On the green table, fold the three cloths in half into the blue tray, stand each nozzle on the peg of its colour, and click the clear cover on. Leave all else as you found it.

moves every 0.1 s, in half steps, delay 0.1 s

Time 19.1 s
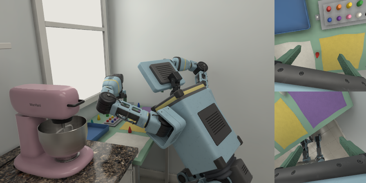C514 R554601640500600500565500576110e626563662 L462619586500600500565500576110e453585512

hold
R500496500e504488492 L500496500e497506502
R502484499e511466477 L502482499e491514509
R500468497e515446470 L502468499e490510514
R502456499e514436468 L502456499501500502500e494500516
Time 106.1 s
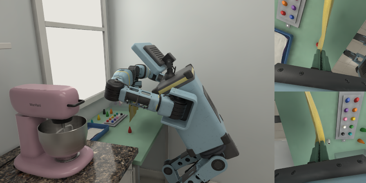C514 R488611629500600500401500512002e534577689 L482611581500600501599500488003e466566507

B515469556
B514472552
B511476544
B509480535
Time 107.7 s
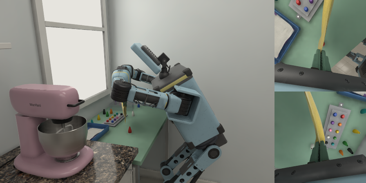C514 R468611626500600500401500488002e496577695 L473611577500600501599500511002e476566501

hold
hold
L500500500
hold
hold
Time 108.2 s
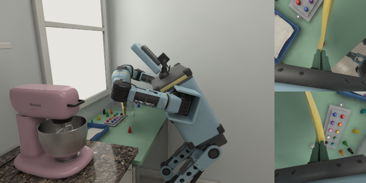C514 R468611626500600500401500488002e496577695 L473611577500600501599500511002e476566501

R495500496 L493500497
R490500493500502503500 L485500493501502502500
R485502489501504504500 L477502489501504504500
R480502485501504504500 L472500485501504504500
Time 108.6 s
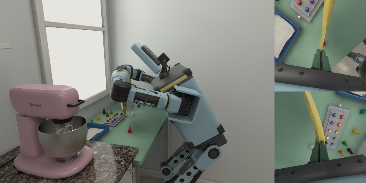C514 R467611625499600500401499489002e495577694 L472611577499600501599501511002e476566501

R472502481501506504500 L462500481499506506500
R465502476500508507500 L452502478500508507500
R459502470501508509500 L444502473501508509500
R454502466503510510500 L436502469501508509500
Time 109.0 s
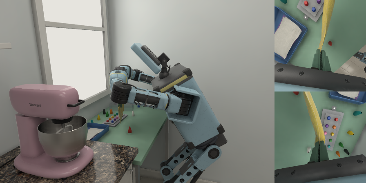C514 R461611621495600500400495494002e492577689 L464611573495600501600505506002e476567497

R449502463501510512500 L430502467501510512500e504506475
R445502461499510513500 L426502465501512512500e506502474
R446502462501512512500 L427500466501512512500
R446502462501512512500 L428502465501512512500
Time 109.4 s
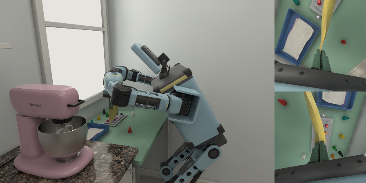C514 R450612613487599502401487501002e486576681 L449612565488599503599512498002e477569492

R445502461501512512500 L426504465501512512500
R445502461501510512500 L423502464502510513500
R445502461502510513500e482488451 L426500465502510513500
R446502462502512513500 L426500465501512512500e503504488
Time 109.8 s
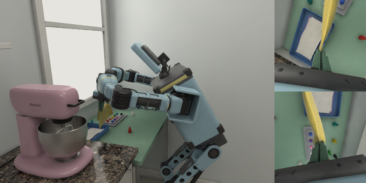C514 R437612605480598505403479510002e480575670 L432612557480598505597521490003e477572488

R446500462500512514500 L424500463501512512500e503502490
R445500461499512513500 L424500466502512513500
R446502462501512512500 L427504466502512513500
R446500462501512512500 L427500466501510512500
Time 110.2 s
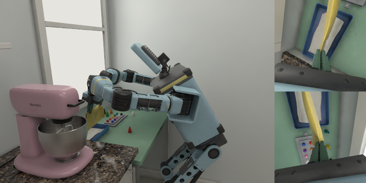C514 R425613596472596508406471518002e477573659 L416613549472596508594529481003e477573486

R450502464501510512500 L431500468501510512500
R452502468501510512500 L436500472501510512500
R459500473501508509500 L444500473500508510500
R465500476500506507500 L452500478501506509500
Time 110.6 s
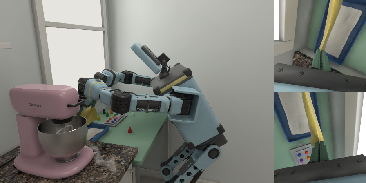C514 R415613589466593511410464525002e474574646 L402613543466593511590536475003e476576487

R473500480500506507500 L461498483500506507500e497498507
R478500483500506507500 L469500488501506504500
R485500489 L479498491501504504500
R490500493500502503500 L485500493
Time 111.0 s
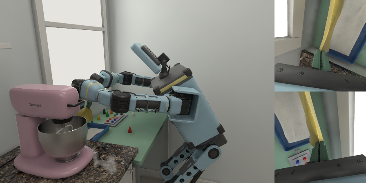C514 R407613584461591514414459530002e474574638 L391613538462591514586541470003e476577489

hold
hold
R500500500
hold
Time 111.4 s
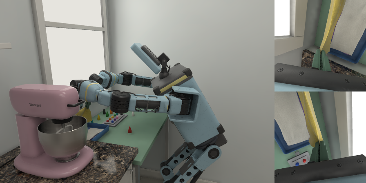C514 R406613583460591514415458531002e474574636 L390613537461591514585542469003e475577490

hold
hold
hold
hold
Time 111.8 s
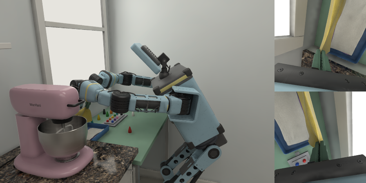C514 R406613583460591514415458531002e474574636 L390613537460591514585542469003e475577490

hold
hold
hold
hold
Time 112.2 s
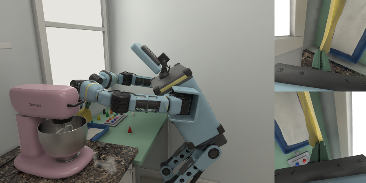C514 R406613583460591514415458531002e474574636 L390613537460591514585542469003e475577490

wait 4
R498506501 L500506500
R498514501 L499514498
R497524500 L499524498
R496530501 L500530500
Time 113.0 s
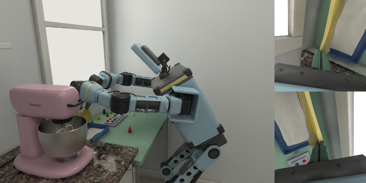C514 R406614583460591514415458531002e474575636 L390614537460591514585542469003e475578490

R496530501 L500530500
R494526502 L497526500
R492522503 L492522503
R488518504 L489518505
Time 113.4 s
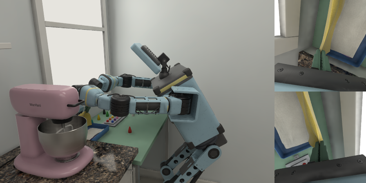C514 R405621583460591514415458531002e473578636 L389621537460591514585542469003e475581489

R486512505 L486512505
R486510505 L486510505
R490510503 L491512504
R494512502e498498494 L494512502
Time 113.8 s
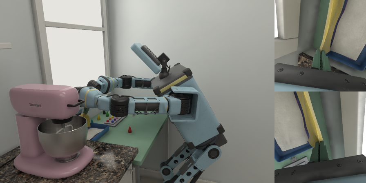C514 R402624584460591514415458531002e473580636 L386624538461591514585542469003e474583492

R498514501 L497512500
R502512499 L502512499
R508510497 L508510497
R514506495 L514506495
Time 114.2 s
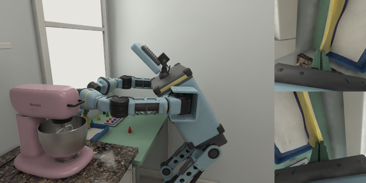C514 R402627584460591514415458531002e473581635 L386627538461591514585542469003e474584493

R521506495 L521506492
R524506493 L524506493
R524508493 L523508491e509498471
R523508491 L523510491e512498469
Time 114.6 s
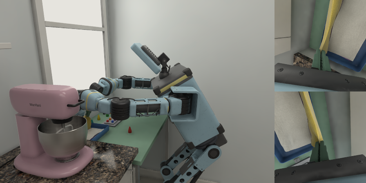C514 R406628583460591514415458531002e473581637 L391628537460591514585542469003e475585487

R523512491 L523512491e512504469
R523516491 L523516491e510506473
R523518491 L524518493
R523520494 L523520494
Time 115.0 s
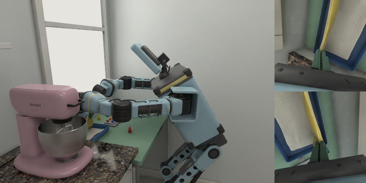C514 R411631581460591514415458531002e473583639 L396631535460591514585542469003e477585481

R523522494 L521522492
R521520492 L521522492
R521520492 L523522491
R521520492 L521522492
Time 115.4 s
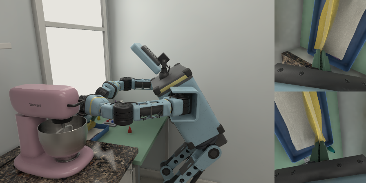C514 R416636579460591514415458531002e473585640 L401636533460591514585542469003e480587476

R520520493 L519520492
R518520494 L520520493
R518520494 L518520494502500499500
R517520493e499502496 L518518494
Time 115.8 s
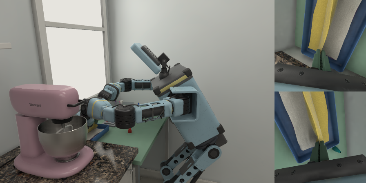C514 R420640578460591514415458531002e473587641 L405641531460591514585542469003e482590471

R517518493 L517518493
R519518492 L517520493
R518520494 L518522494
R517518496 L517518493
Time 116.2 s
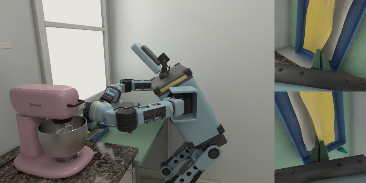C514 R424644576460591514415458531002e473588640 L408644530460591514585542470003e484592468

R518518494 L518518494
R518520494 L517518496
R514516495 L513516493
R509510496 L509512496
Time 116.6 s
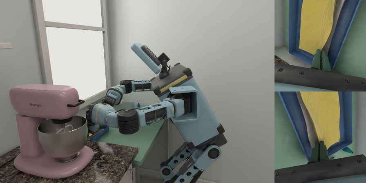C514 R428649575460591514415458531002e473591640 L412649529460591514585542470003e486594465

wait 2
R500500500
hold
R500500500500500500515 L502500499500500500515
R502500499 L503500498
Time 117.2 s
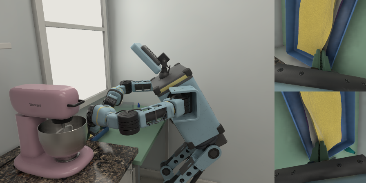C514 R429650574460591514415458531002e473591640 L413650528460591514585542470003e486594464

R504500499 L504498499
R506498498 L504498499
L503498498
R502498499
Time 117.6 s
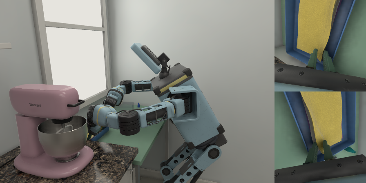C514 R430649574460591514415458531017e473591640 L414650528460591514585542470018e487594464

L502498499
R502498499
R502498499 L503498500
R502494499 L503496500
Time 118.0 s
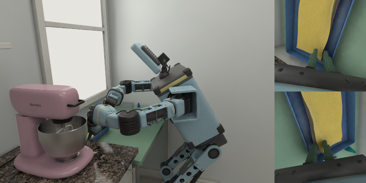C514 R430649574460591514415458531017e473591640 L415649528460591514585542470018e487594463

R504492499 L503492498
R506486498 L506484498
R508480497 L509480499e506484491
R510476497 L510478497
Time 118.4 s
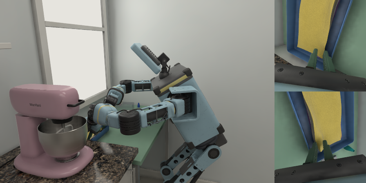C514 R431647574460591514415458531017e473590640 L415647527460591514585542470018e488593463

R512476496 L511476495
R509474496 L509474496
R509472496 L509472496
R512466496 L512466496
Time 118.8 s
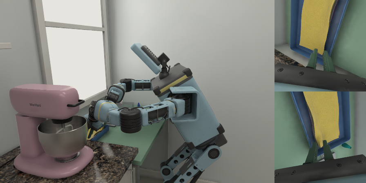C514 R433641573460591514415458531017e473588640 L418641527460591514585542470018e489590461

R514464495e502474499 L514462495
R512466496 L514466495
R509470496 L509472496
R508480497 L506480498
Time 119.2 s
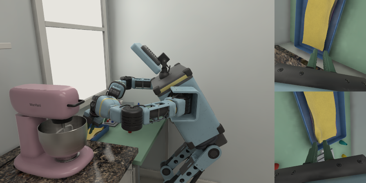C514 R436633572460591514415458531017e473583640 L421634526460591514585542470018e491587459

R504486499 L504486499
hold
hold
hold
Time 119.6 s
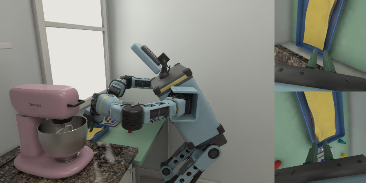C514 R437631572460591514415458531017e473581639 L422631525460591514585542470018e491586458

R509502499499500498500
R522504499498500494506
R536508502497500490500
R548512502495500486509
